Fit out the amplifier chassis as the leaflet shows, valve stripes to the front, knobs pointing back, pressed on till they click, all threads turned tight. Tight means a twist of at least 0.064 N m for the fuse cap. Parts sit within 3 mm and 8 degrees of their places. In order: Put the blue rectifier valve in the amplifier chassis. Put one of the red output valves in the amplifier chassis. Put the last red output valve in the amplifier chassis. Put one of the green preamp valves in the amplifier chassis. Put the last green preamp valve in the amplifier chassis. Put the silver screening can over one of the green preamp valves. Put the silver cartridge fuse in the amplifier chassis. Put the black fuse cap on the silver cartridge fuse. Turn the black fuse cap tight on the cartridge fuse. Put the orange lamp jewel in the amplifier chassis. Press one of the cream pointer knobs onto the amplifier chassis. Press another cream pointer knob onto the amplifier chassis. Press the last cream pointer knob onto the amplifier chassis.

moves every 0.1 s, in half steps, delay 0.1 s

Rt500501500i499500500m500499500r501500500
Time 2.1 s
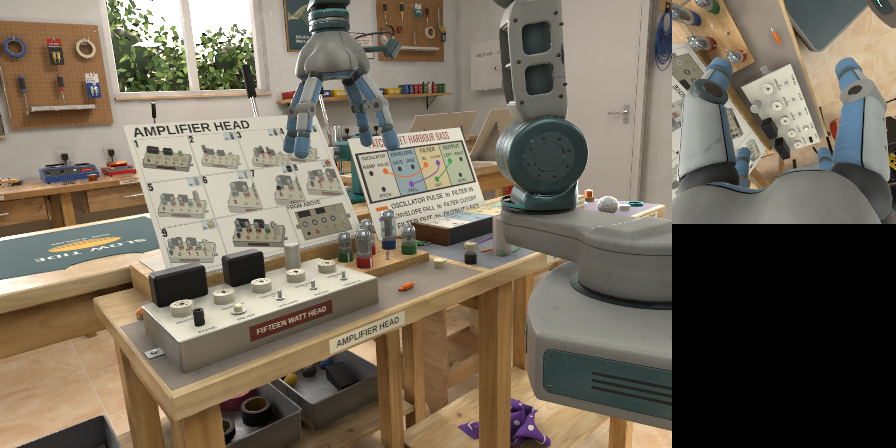C512 R501508443500600500447500415160t500407658i593500658m500593658r407500658e571452440

R500498500t500512500i488500500m500488500r512500500
R500494500e502498479
R500494500t500511499i489500499m500489499r511500499e502498474
Rt500511499i490500499m500490499r510500499e501500484
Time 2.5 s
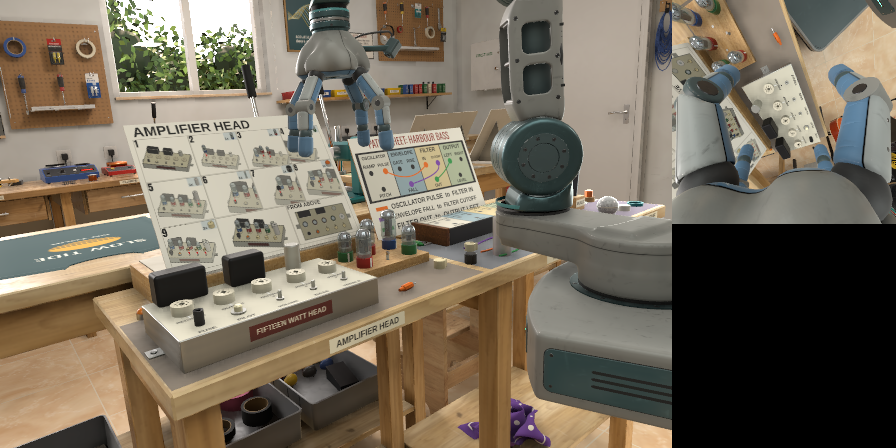C512 R501508442500600500447500415143t500419658i581500658m500581658r419500658e572452437

Rt500512500i489500500m500489500r511500500
Rt500512500i488500500m500488500r512500500
Rt500513500i488500500m500488500r512500500
Rt500512500i488500500m500488500r512500500
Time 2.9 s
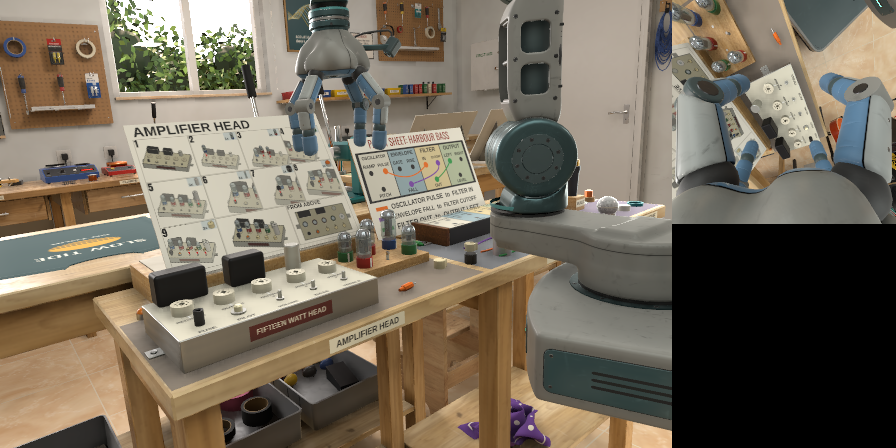C512 R501508443500600500447500415114t500435657i568500658m500568658r432500658e572452437

Rt500512500i488500500m500488500r512500500
Rt500512500i488500500m500488500r512500500
Rt500512500i488500500m500488500r512500500
Rt500512500i488500500m500488500r512500500 B500500501
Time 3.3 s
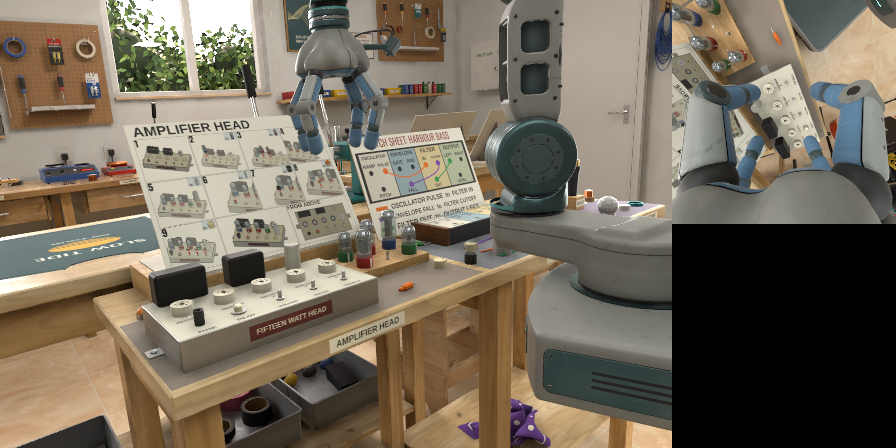C512 R501507443500600500447500415084t500451657i553500658m500553658r447500658e572452437

Rt500512500i488500500m500488500r512500500 B498500507
Rt500512500i488500500m500488500r512500500 B494500518
Rt500511500i487500500m500487500r513500500 B490500530
Rt500505500i488500500m500488500r512500500 B487500541
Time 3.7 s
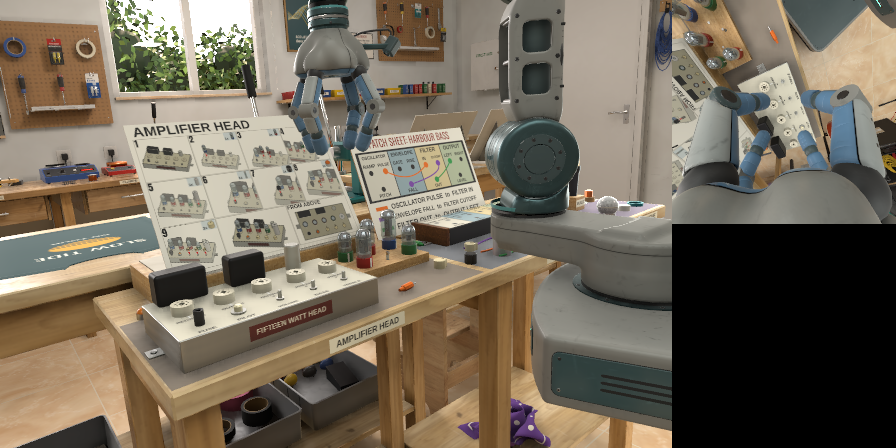C512 R501508436500600500451500413054t500466658i539500658m500539658r461500658e572452434

R501498497t500504500i494500500m500494500r506500500 B485499550
Rt500501499i498500499m500498499r502500499 B482499558
Rt500508497i490500496m500490496r510500496 B480499564
R502498499t500501500i497500499m500497499r503500499 B478499569
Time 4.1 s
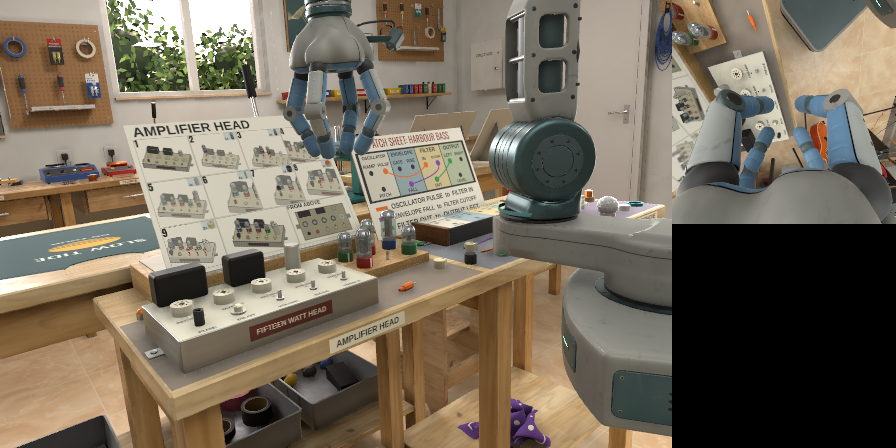C512 R502508413500600500467500406041t500471656i531500657m500531657r469500657e573452423

Rt500506499i489500497m500489497r511500497 B476498574
Rt500510496i483500493m500483493r517500493 B475498577
Rt500497501i504500502m500504502r496500502 B476498577
B476498575
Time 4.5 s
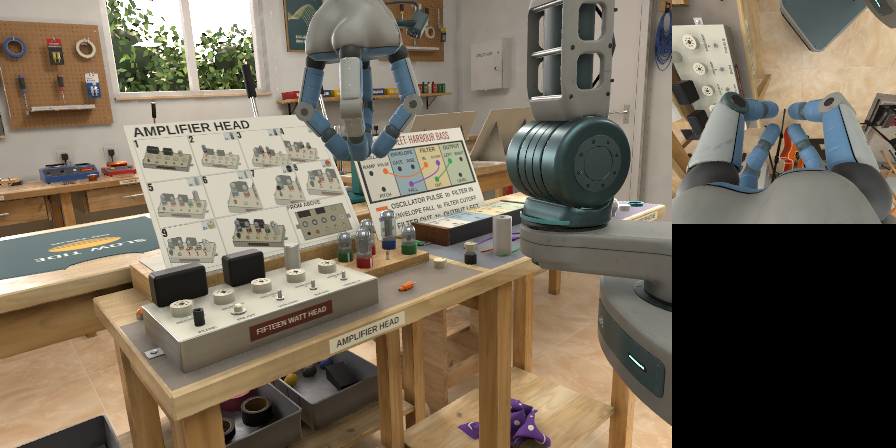C512 R510507383500600500490500401022t500478654i518500653m500519653r481500653e576452409

R498500501 B476498573
B478498568
B480498563
B482499555
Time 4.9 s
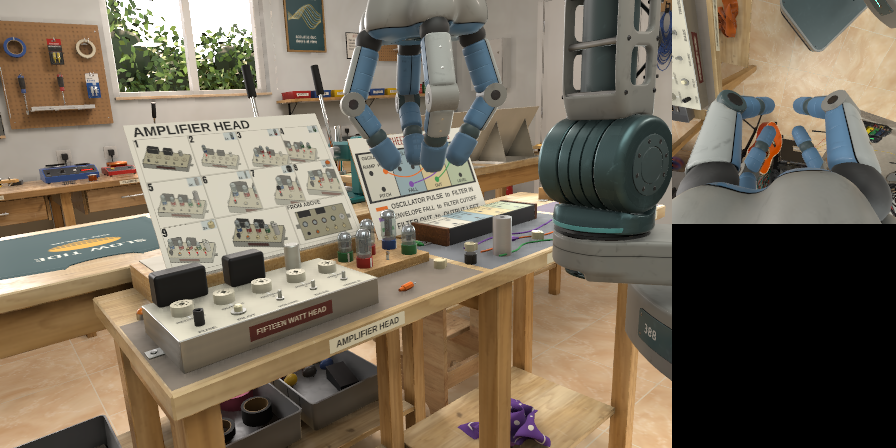C512 R524507358500600500511500401041t500470657i530500657m500530657r470500657e583452398

B485499547
B488499538
B491499529
R499502503 B494499517
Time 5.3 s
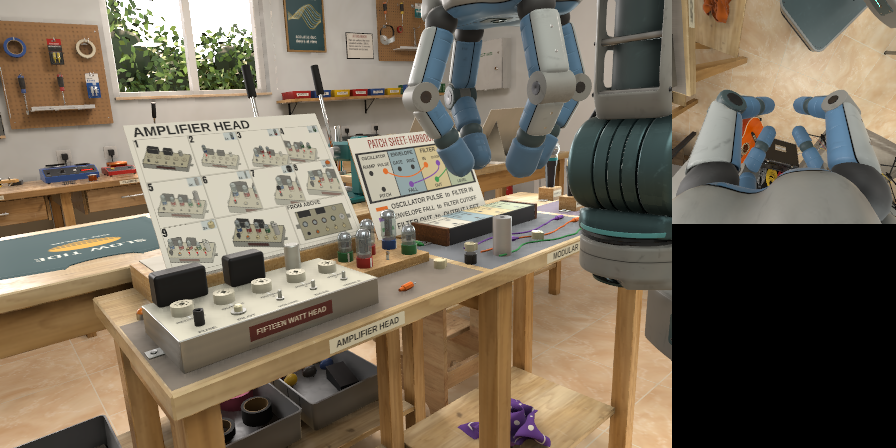C512 R534507345500600500524500403041t500470657i530500657m500530657r470500657e587452392

B498500507
B506500504
B517500508
R496502500 B529500515
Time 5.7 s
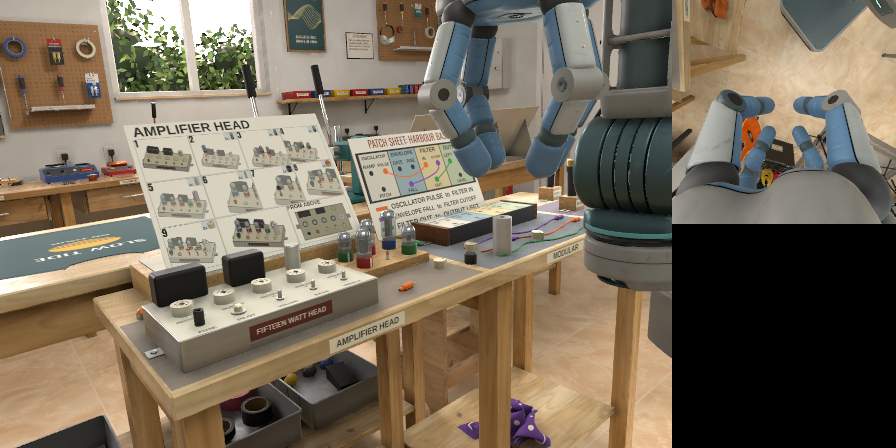C512 R532507343500600500525500403041t500470657i530500657m500530657r470500657e585452391

B540500522
B549501527
R498500496 B555501530
B560502530
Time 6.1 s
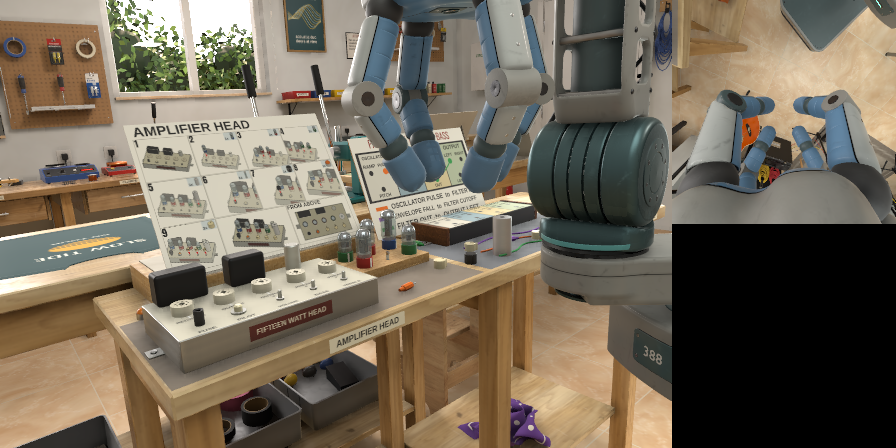C512 R515507329500600500532500405041t500470657i530500657m500530657r470500657e565452381

B563502531
B563502530
B561502529
B556502527
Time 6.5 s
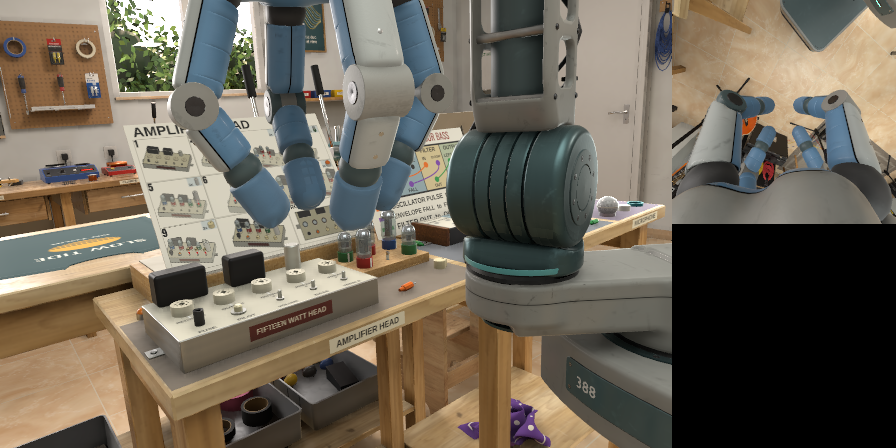C512 R495507310500600500541500409041t500470657i530500657m500530657r470500657e539452365

B549501523
B540501517
R502500504 B530501514
B519501508
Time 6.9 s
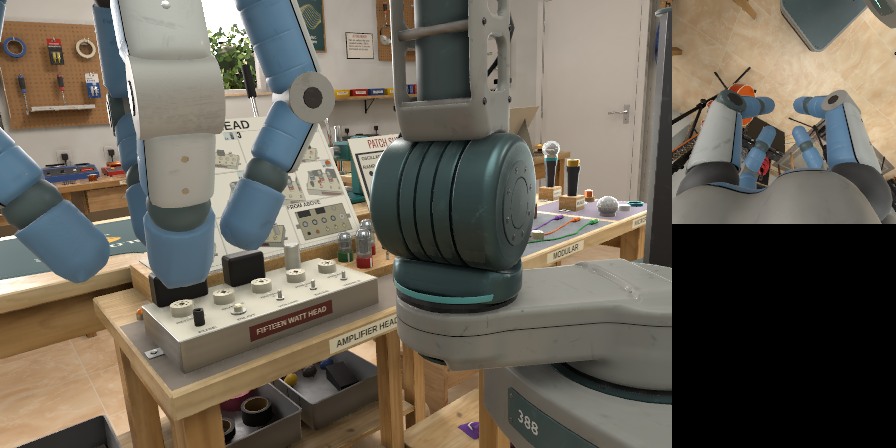C512 R482508295500600500546500411041t500470657i530500657m500530657r470500657e523452354

hold
B501500493
B500500485
B500500476
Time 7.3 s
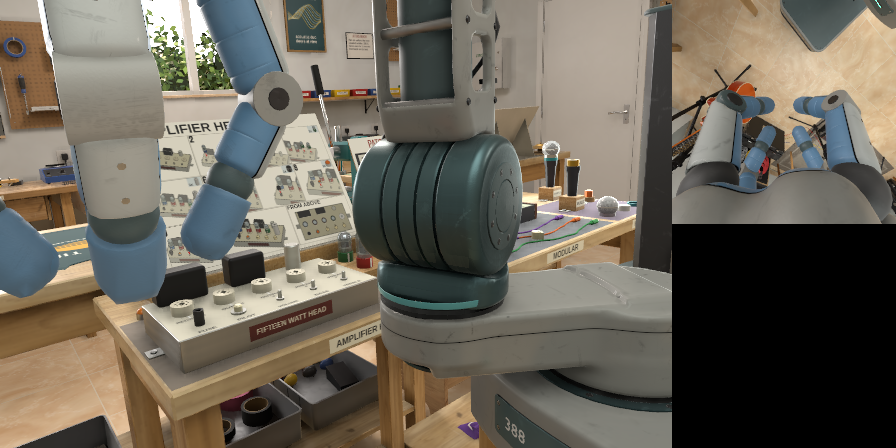C512 R480507296500600500545500411041t500470657i530500657m500530657r470500657e521452354

R496500502 B501500467
B502500459
B502500452
B502500445
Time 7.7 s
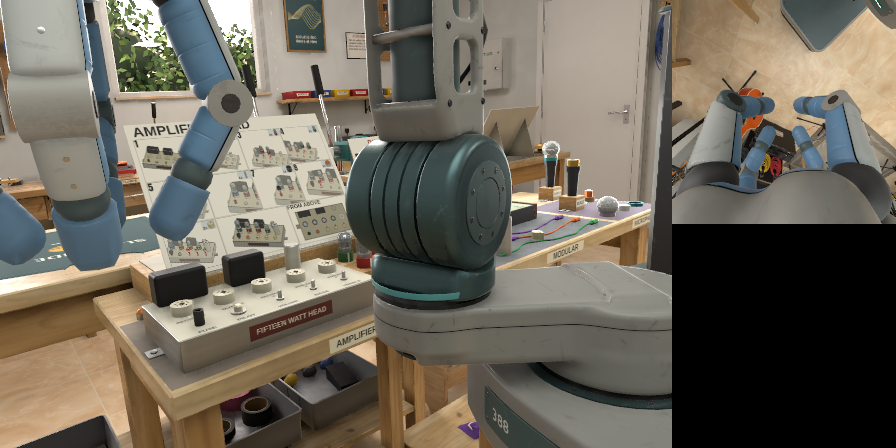C512 R471507308500600500534500406041t500470657i530500657m500530657r470500657e520452360

B502500439
B502500434
B503500429
B503500425
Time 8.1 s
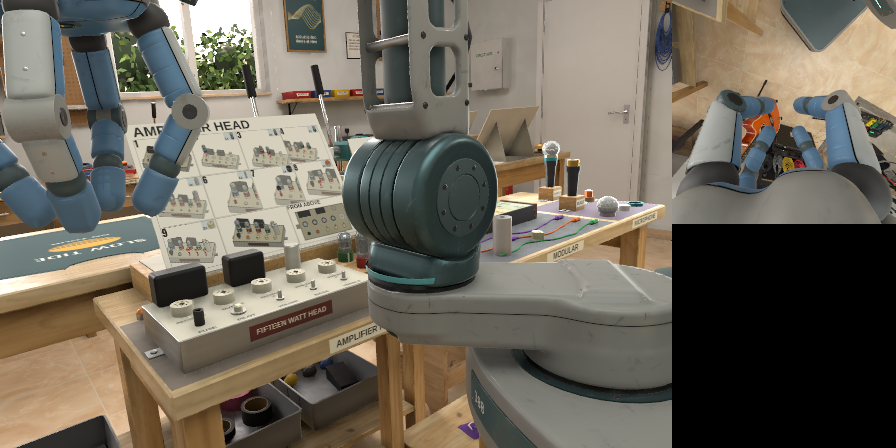C512 R462507330500600500514500401041t500470657i530500657m500530657r470500657e520452371

R498500501 B503500422
B503500421
B503500420
B503500420
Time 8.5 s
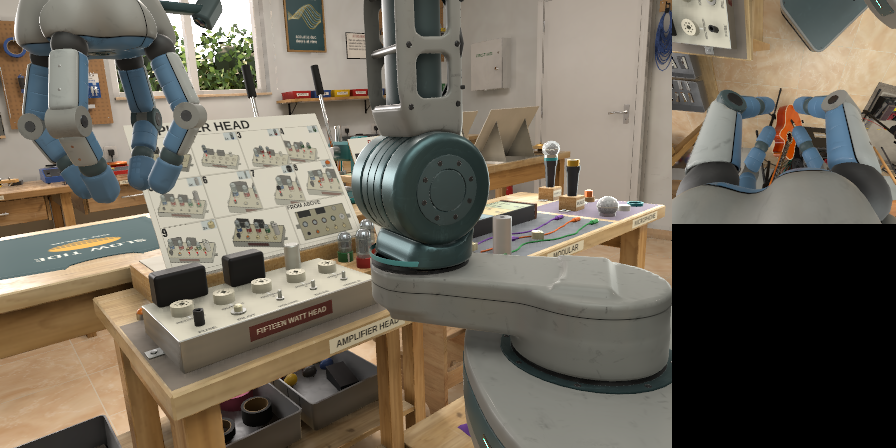C512 R456507358500600500490500401041t500470657i530500657m500530657r470500657e522452384

B504500420
B504500423
B503500427
B502500431
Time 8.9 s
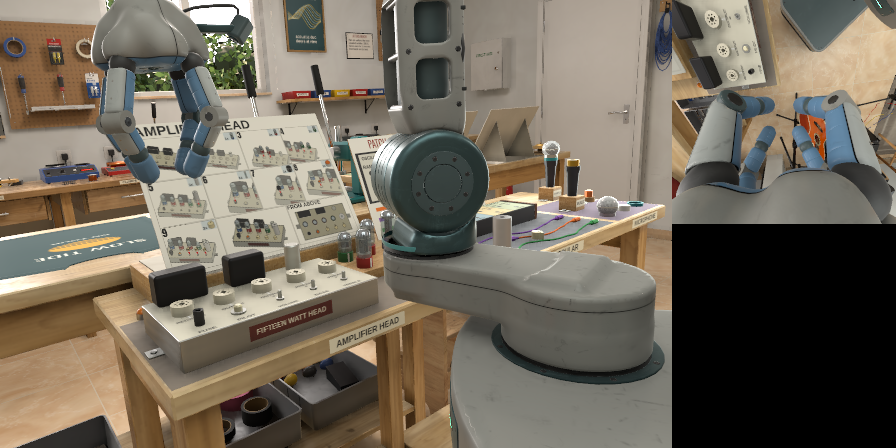C512 R457507386500600500467500406041t500470657i530500657m500530657r470500657e528452396

B502500436
B503500442
B503500450
B502500457
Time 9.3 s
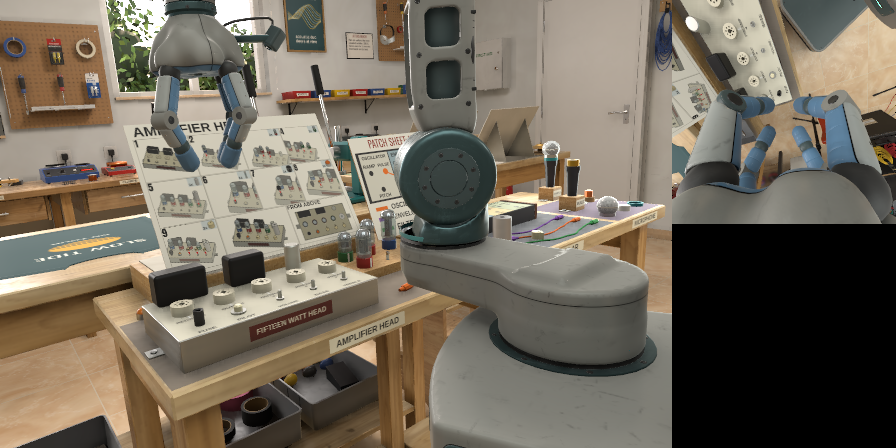C512 R462507407500600500450500413041t500470657i530500657m500530657r470500657e533452404

B501500465
B501500474
R499500498 B501500483
R498500496 B500500491
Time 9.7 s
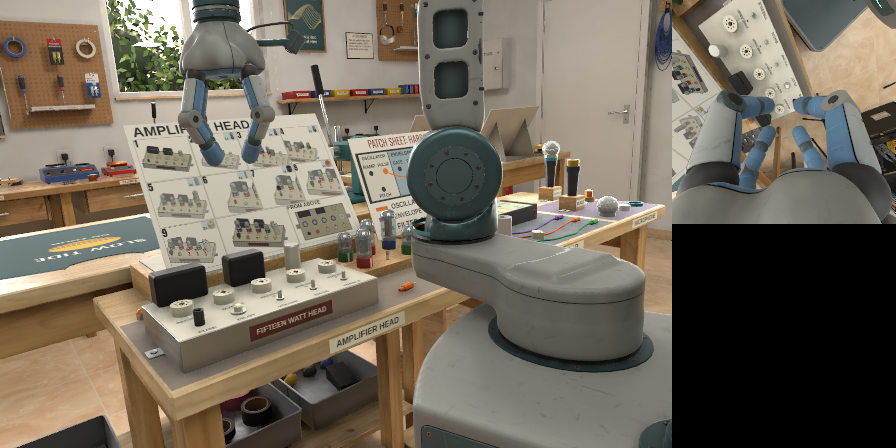C512 R466508417500600500443500418041t500470657i530500657m500530657r470500657e537452407

hold
hold
hold
R502502504 B500500500
R513506516500504500500
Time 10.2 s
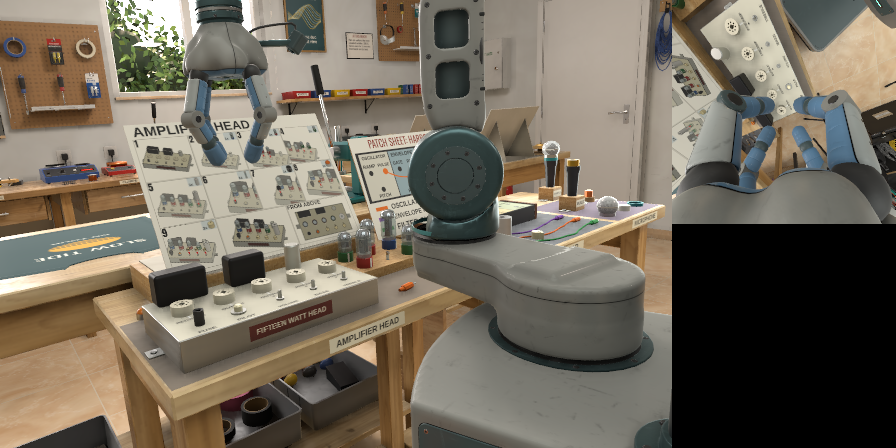C512 R466508417500600500443500418041t500470657i530500657m500530657r470500657e537452407

R525512536500510500500
R539518559500516500500
R548524572500518500500
R553528581500520500500
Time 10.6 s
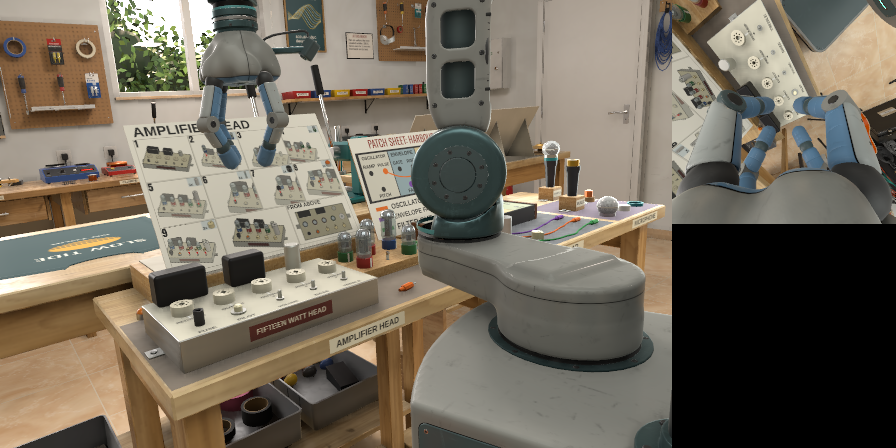C512 R472511426500600500436500423041t500470657i530500657m500530657r470500657e543452409

R557528585502522499500
R558528587502522499500
R557528585502522499500
R557528585500522500500
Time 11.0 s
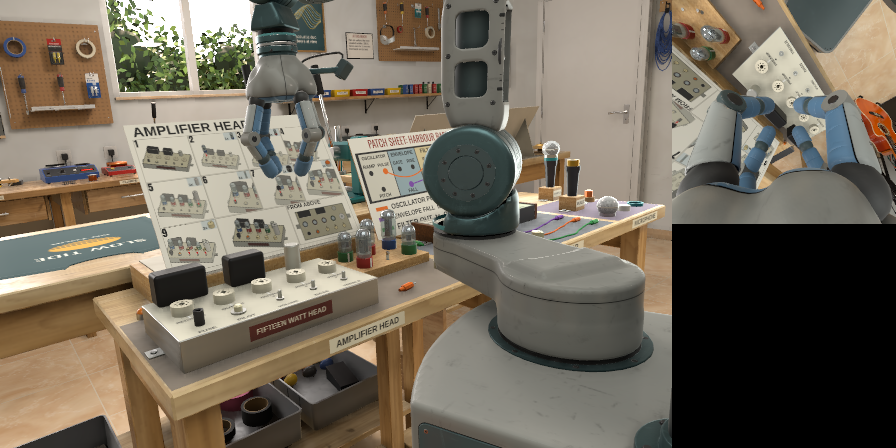C512 R484517444500600500425500434041t500470657i530500657m500530657r470500657e548452411

R557530585500522500500
R557530585503522501500
R557528585503522501500
R557528585502524499500
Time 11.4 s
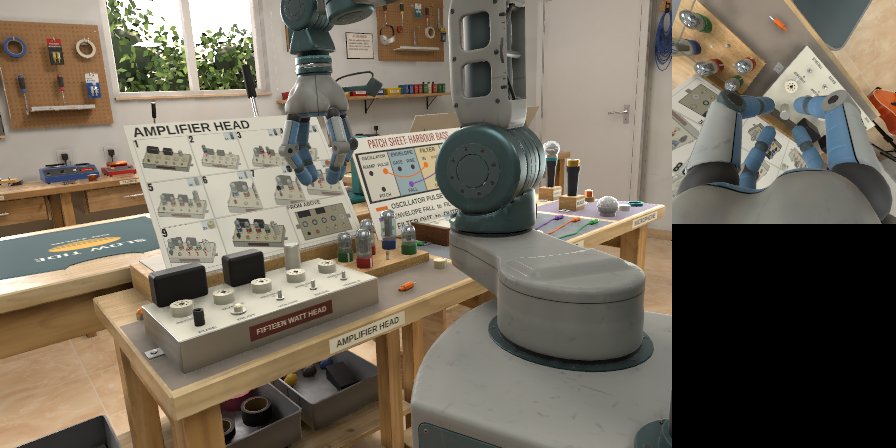C512 R496523463500600499415500447041t500470657i530500657m500530657r470500657e550452416

R555530586502524499500
R555530586502522499500
R557530585502522499500
R557530585502522499500
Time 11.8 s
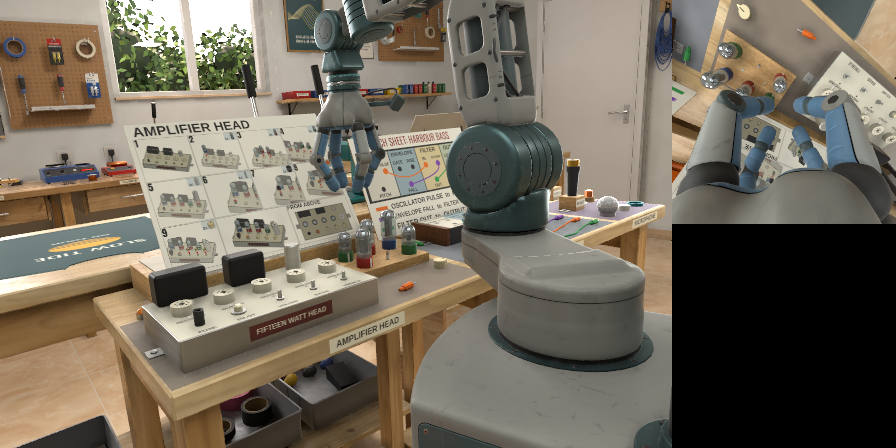C512 R509530481500600499407500462041t500470657i530500657m500530657r470500657e549453425

R554532584503522501500
R552530579503520501500
R546530573500518500500
R536526558500516500500
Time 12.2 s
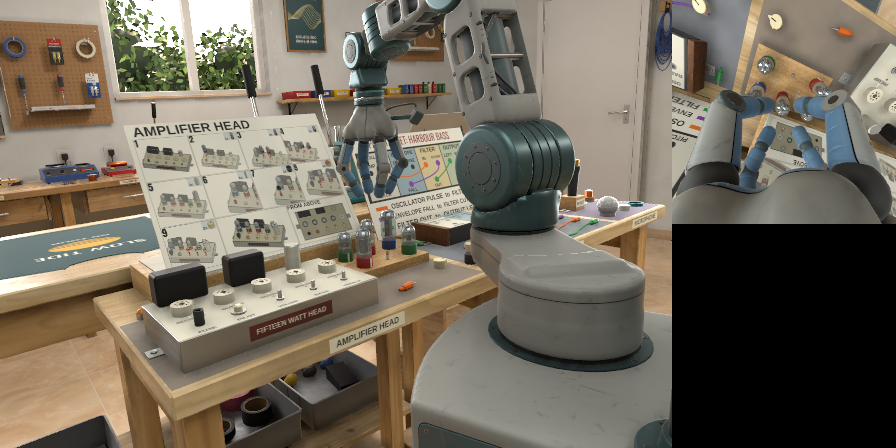C512 R520536499500600499403500477041t500470657i530500657m500530657r470500657e549457436

R526524543502512499500
R514522522
R505522509
R501514502
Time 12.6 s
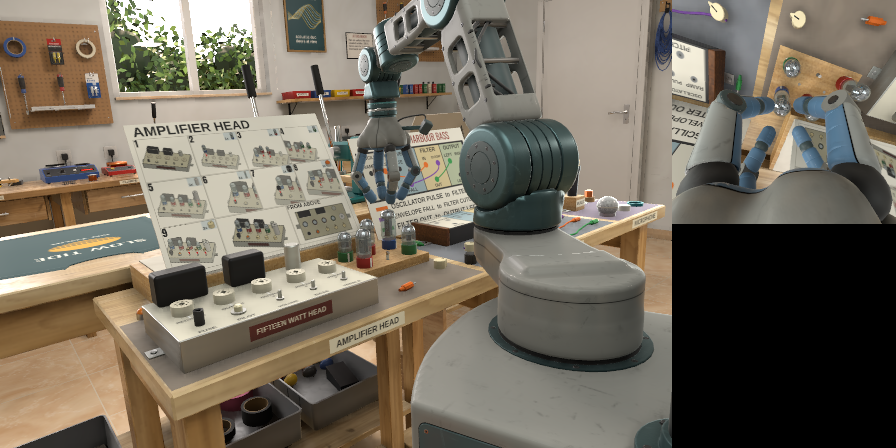C512 R525542506500600499401500484041t500470657i530500657m500530657r470500657e549459441

hold
hold
hold
hold
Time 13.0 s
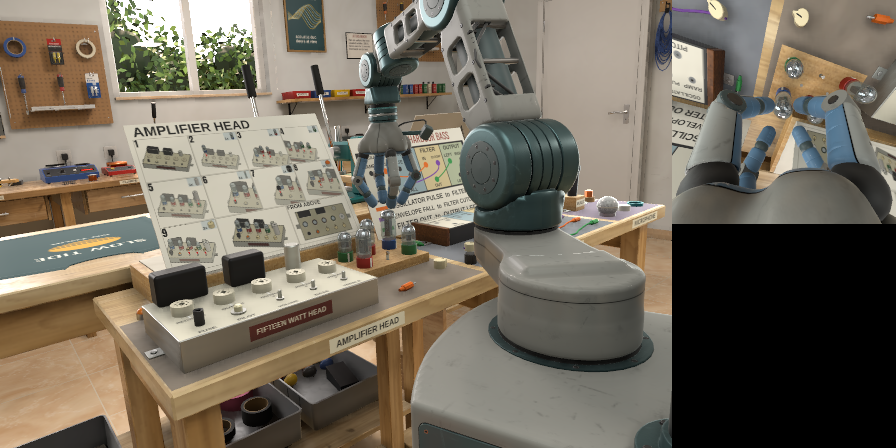C512 R525543507500600500401500484041t500470657i530500657m500530657r470500657e549459441

R500512500500504500500
R499526503500508500500
R499534503
R500532500500504500500
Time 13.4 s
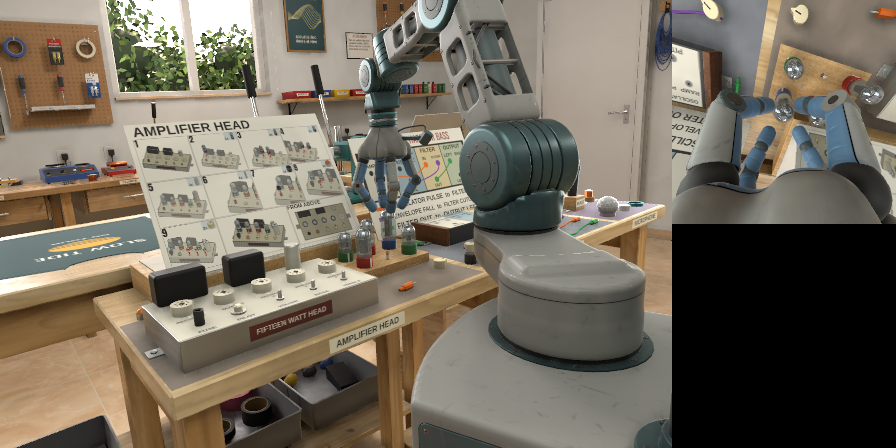C512 R525547507500600500401500487041t500470657i530500657m500530657r470500657e549460443

R499526498
R500520500
hold
hold
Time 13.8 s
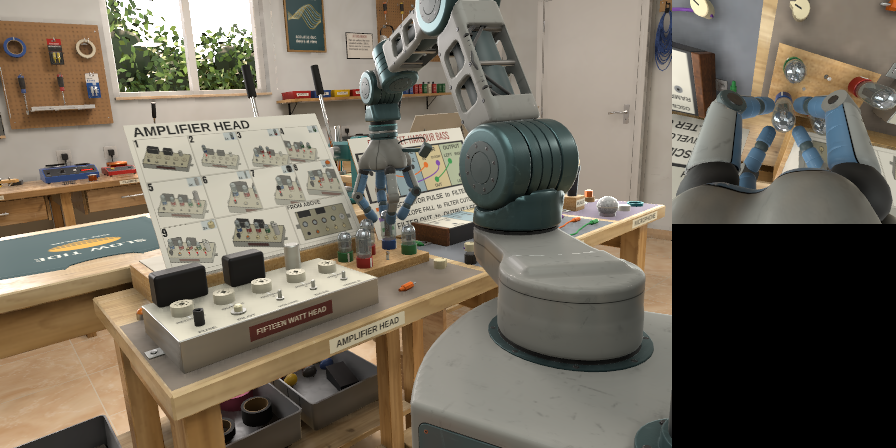C512 R525552507500600500401500488041t500470657i530500657m500530657r470500657e548461444

R500500500
hold
Rt500504500i495500500m500495500r505500500
hold
Rt500505500i495500500m500495500r505500500
Rt500505500i495500500m500495500r505500500
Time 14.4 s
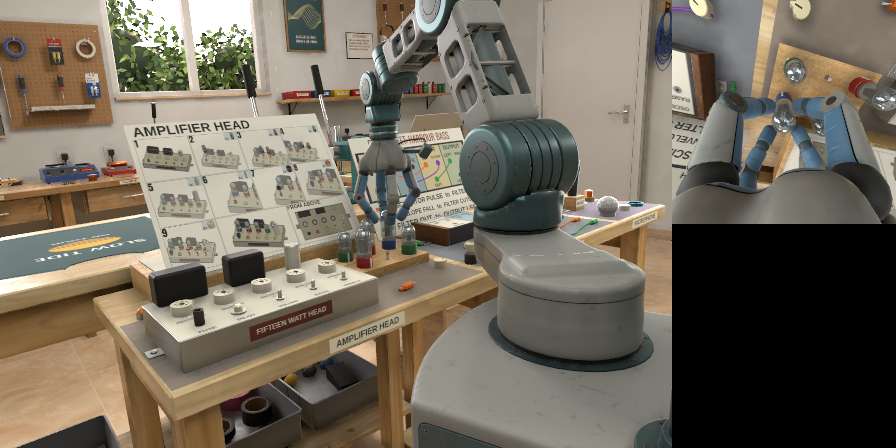C512 R525552507500600500401500488034t500473657i526500657m500526657r473500657e548461444

Rt500505500i495500500m500495500r505500500
Rt500501500i499500500m500499500r501500500
Rt500504497i492500496m500492496r508500496
Rt500509495i485500493m500485493r515500493
R500498500t500512494i481500491m500482491r518500491
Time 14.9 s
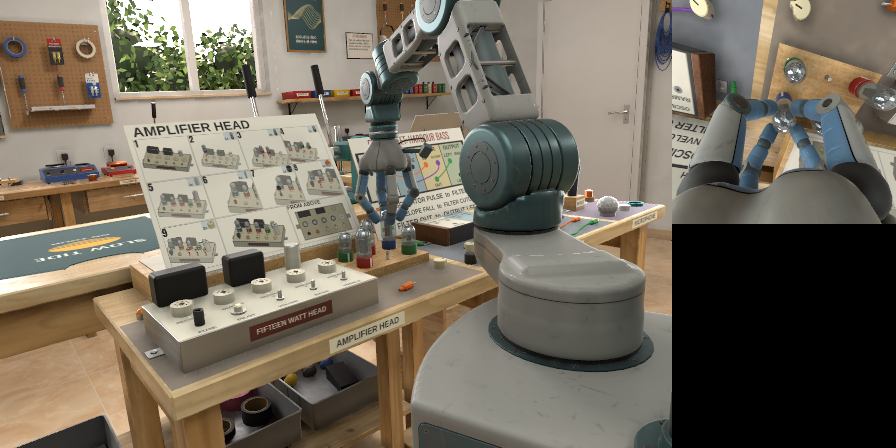C512 R525552507500600500401500488029t500476657i524500657m500524657r476500657e548461444

R500482500i482500491
R500466500
R498450496
R495436496
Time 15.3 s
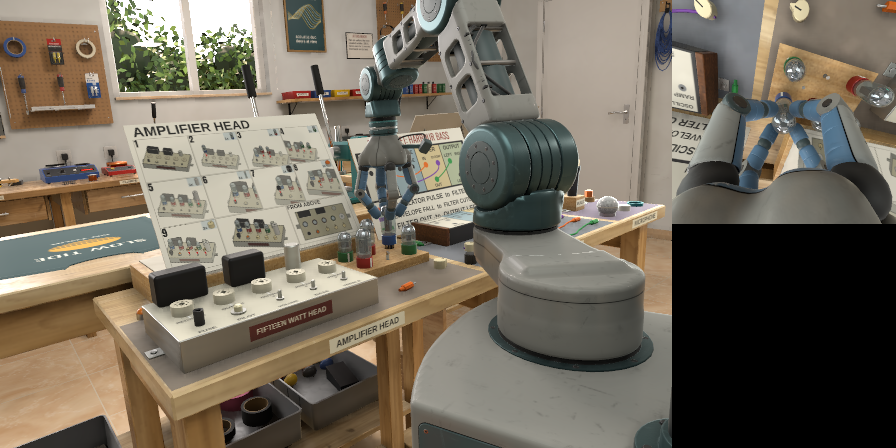C512 R525547507500600500401500488027t500477656i523500657m500523657r477500657e549459442

R486418487500502500500
R476408474e502486470
R462414457500506500500
R450426442500508500500
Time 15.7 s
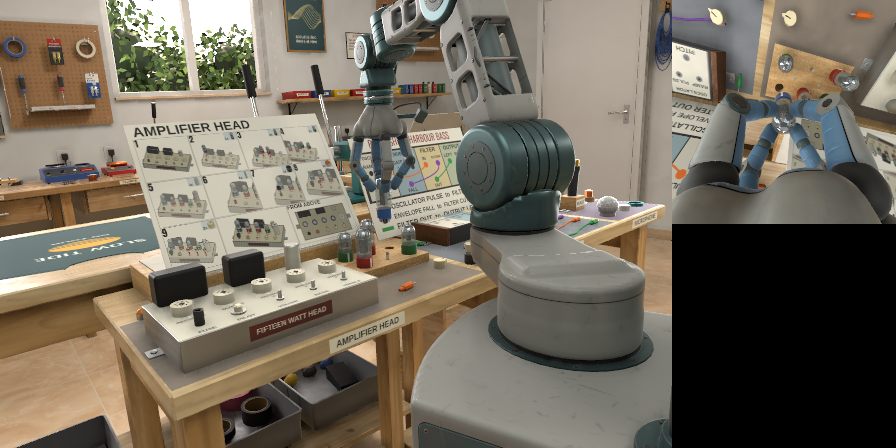C512 R521529503500600501401500490027t500477656i523500657m500523657r477500657e549456435

R435446430498510501500
R427464423497510499500
R428482420497510499500
R424494417500510500500
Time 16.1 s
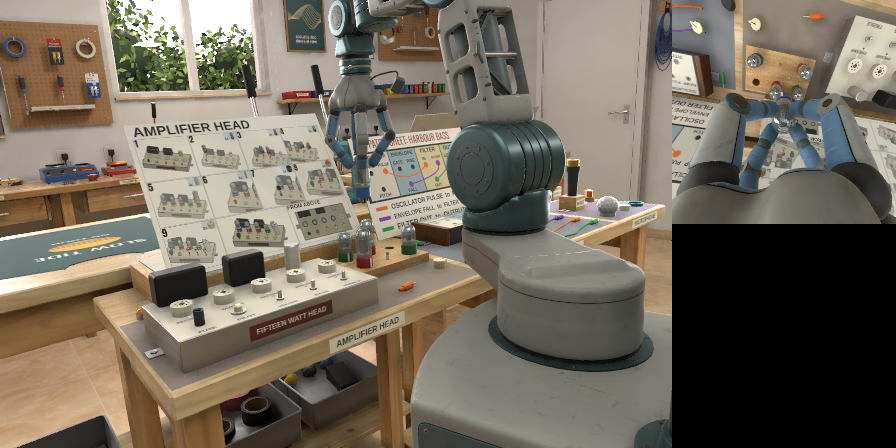C512 R508519488500600500400500497027t500477656i523500657m500523657r477500657e545453425

R426502417500510500500
R426508417498512501500
R425510419498512501500
R425510419497510499500
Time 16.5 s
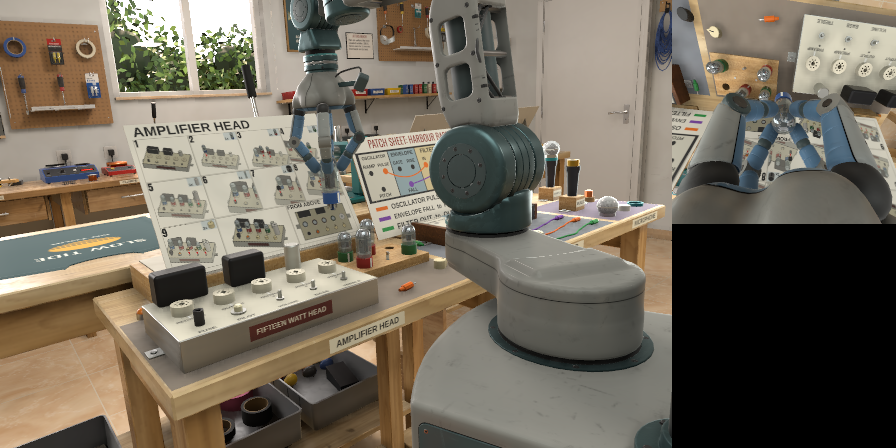C512 R492520470500600501400500506027t500477656i523500657m500523657r477500657e541452417

R424512417498510501500
R425512419500510500500
R427510418500510500500
R427510418498512501500
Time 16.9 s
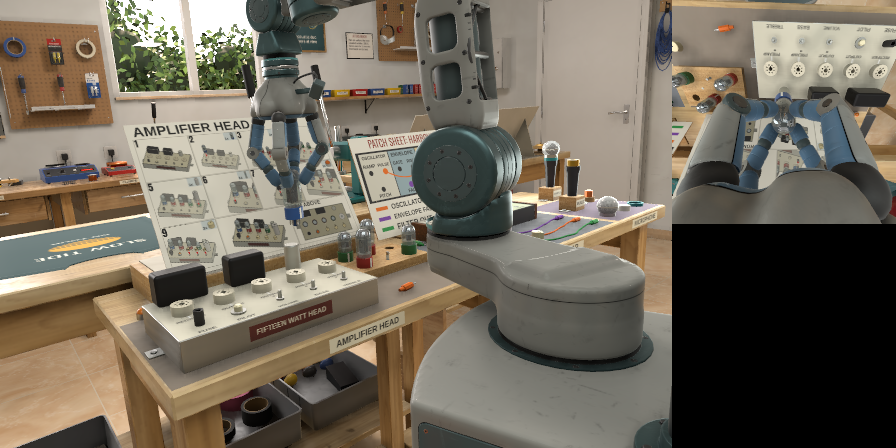C512 R476522453500600501401500513027t500477656i523500657m500523657r477500657e535452412

R427512418498512501500
R425514419500510500500e459502490
R425516419500510500500e454504490
R428516420498510501500
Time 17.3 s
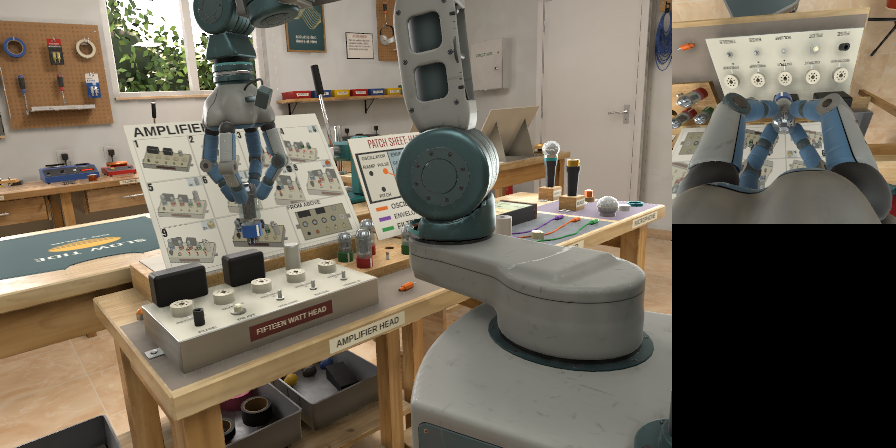C512 R460525435501600501402501522027t500477656i523500657m500523657r477500657e525452409

R429520422498510501500
R433524426499510503500
R448528441501508502500t500510496
R463530458500506500500
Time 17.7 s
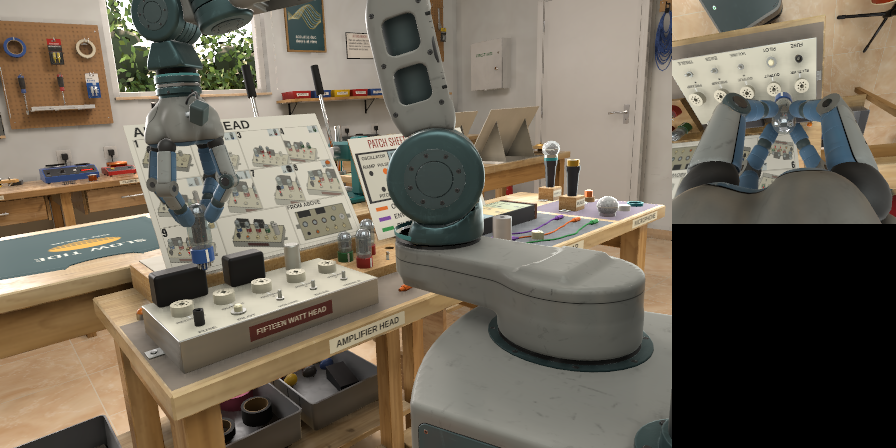C512 R446530419500600500404500529027t500477656i523500657m500523657r477500657e514454404

R479532477
R492530493
R500516500
R500504500
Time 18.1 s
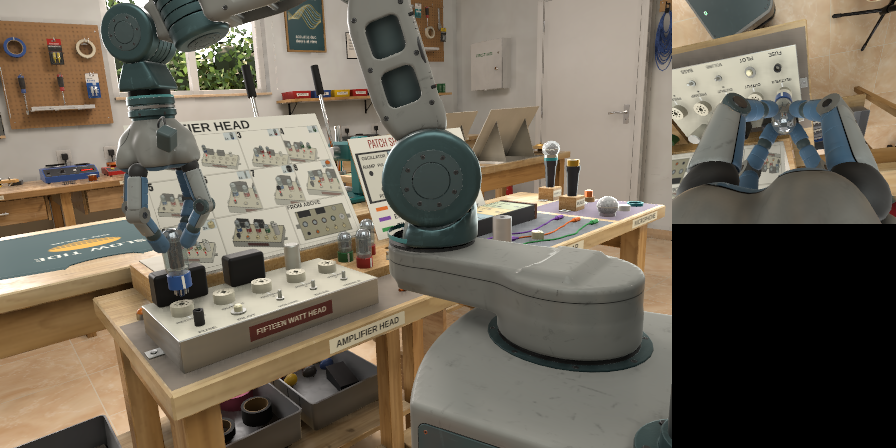C512 R442536414501600500405501531027t500477657i523500657m500523657r477500657e511454403

hold
hold
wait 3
R499502503501502502500
R500504504
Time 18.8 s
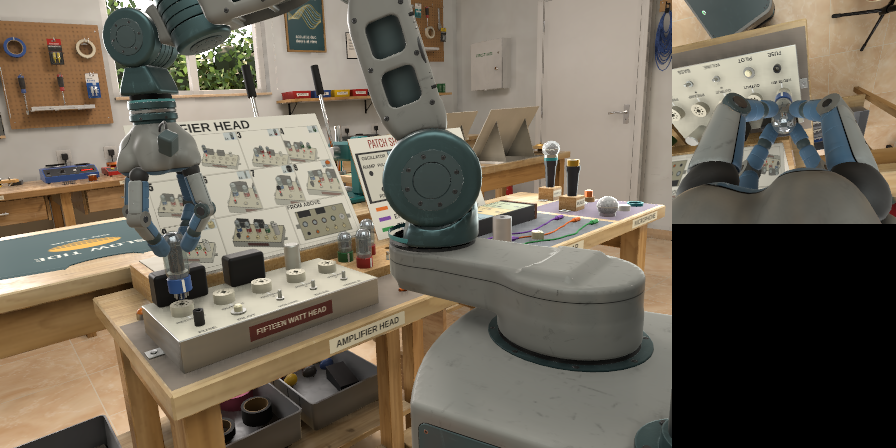C512 R442536414500600500405500531027t500477657i523500657m500523657r477500657e511454404

R499510503501502502500
R499514503
R500516500
R500514500
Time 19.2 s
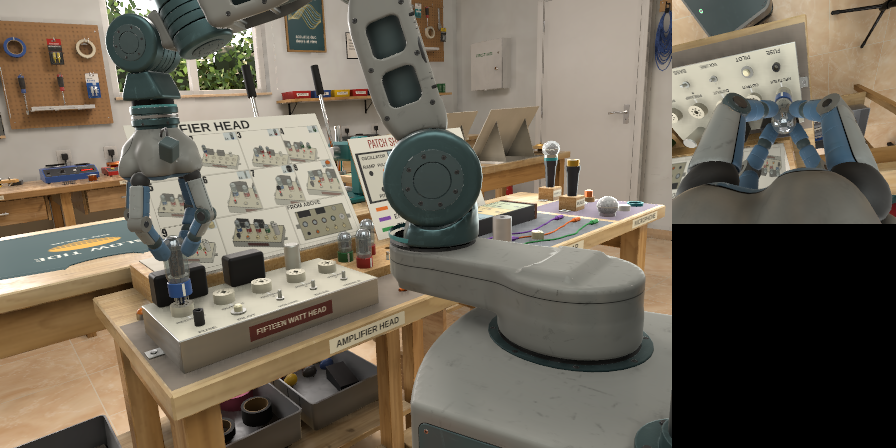C512 R442539415499600501405499532027t500477657i523500657m500523657r477500657e511454404

R500508500
hold
hold
R500510500t500512495i479499489m500479489r521499489
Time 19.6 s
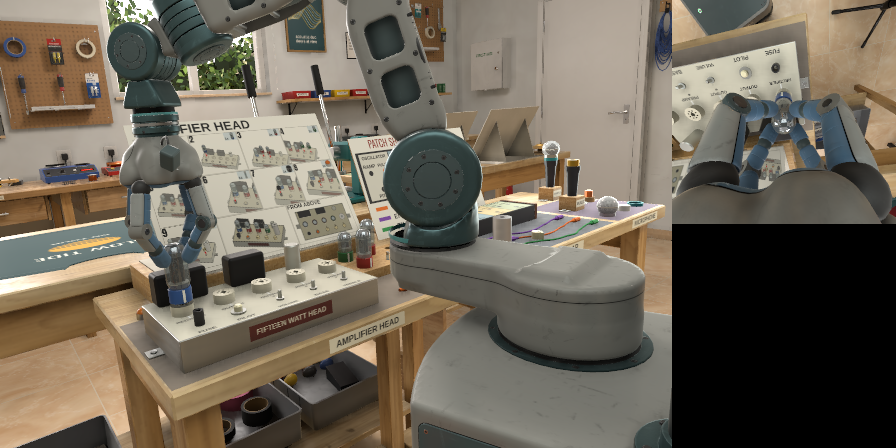C512 R442540415499600501405499532027t500476657i523500657m500523657r477500657e510455404

R500520500t500518491i471499482m500471482r530499482
R500524500t500519490i470499481m500470481r531499481
R501528502t500519491i470499482m500470482r531499482
Rt500520490r530500482
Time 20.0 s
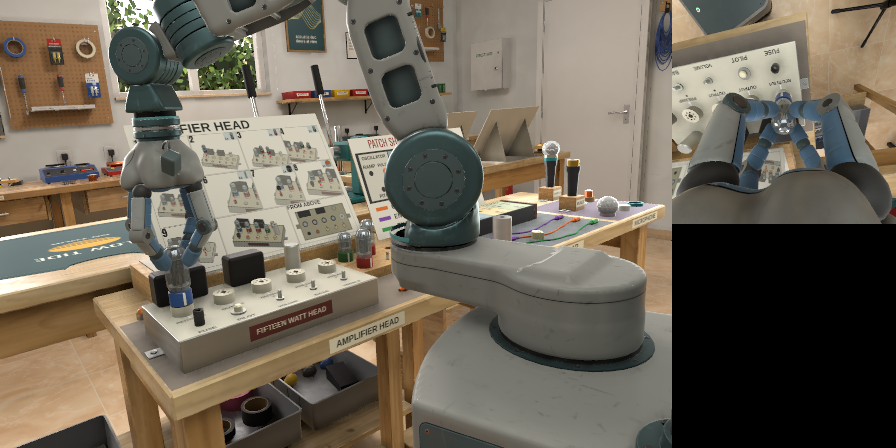C512 R442542415498600501405498532026t500477656i523500656m500522656r477500656e510455404

hold
R501516502
R501506502
R501498502
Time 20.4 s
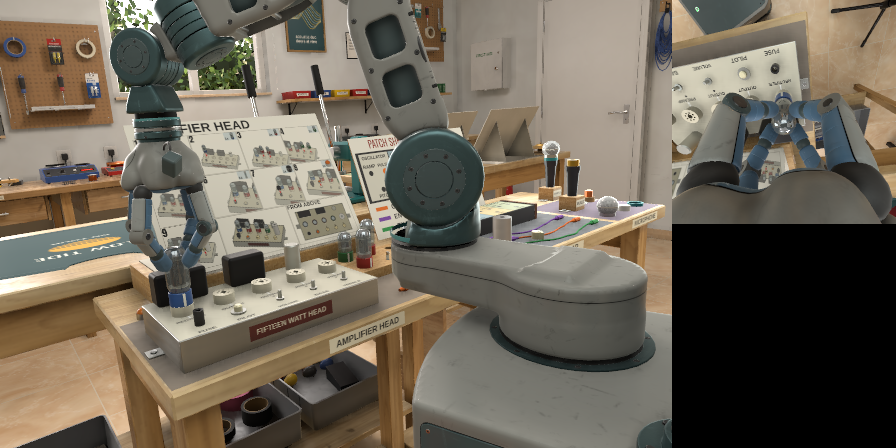C512 R442542415499600501405499532026t500477656i523500656m500522656r477500656e510455404

R501492502
hold
R500492500
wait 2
Rt500510495i484500492m500484492r516500492
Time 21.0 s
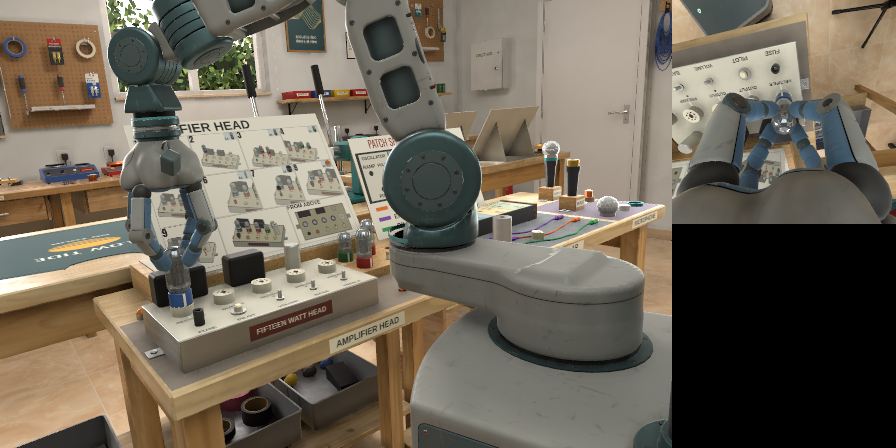C512 R442542415499600501405499532027t500477656i523500657m500523657r477500657e510455404

Rt500501500i501500500m500501500r501500500
Rt500498500i502500500m500502500r498500500
Rt500496500i504500500m500504500r496500500
R500496500
hold
